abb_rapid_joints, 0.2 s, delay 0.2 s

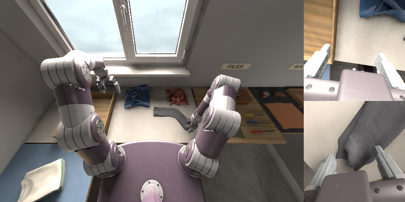R joints 25 43 30 110 0 -5 -104, 327 -315 835, 2 -1 -100, 98 -19 2, 80. L joints 12 19 19 87 0 55 -12, 470 279 1110, 0 0 -100, 0 -100 0, 94. Torso joints 782. Base. Head 0 55. Camera 15 0 1647, 57 0 -82, 0 -100 0
T_ROB_R: MoveAbsJ [25.4,43.4,30.2,110.0,-0.3,-5.0,-104.0], vmax, fine, tool0;
T_ROB_R: g_MoveTo 80.2;
T_ROB_L: MoveAbsJ [12.5,18.8,18.8,87.1,0.0,55.2,-12.5], vmax, fine, tool0;
T_ROB_L: g_MoveTo 94.0;
Set_torso [781.6];
Set_base [0.0,0.0,0.0];
Set_head [0.0,54.9];

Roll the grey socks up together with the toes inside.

T_ROB_R: MoveAbsJ [17.1,39.3,40.6,118.6,16.8,-38.1,-110.7], vmax, fine, tool0;
T_ROB_L: MoveAbsJ [12.5,19.1,19.0,87.0,0.0,54.9,-12.5], vmax, fine, tool0;
Set_torso [784.3];
Set_base [0.1,0.0,0.0];
